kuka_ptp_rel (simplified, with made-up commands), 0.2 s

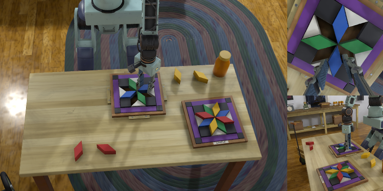R joints -37 36 -16 126 27 22 44, 384 147 46, 0 0 -100, -71 -71 0, 38. Torso joints 305. Base. Camera 1348 -12 1334, -57 9 -81, 10 99 4

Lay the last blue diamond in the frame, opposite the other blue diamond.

GRIP(45.6)
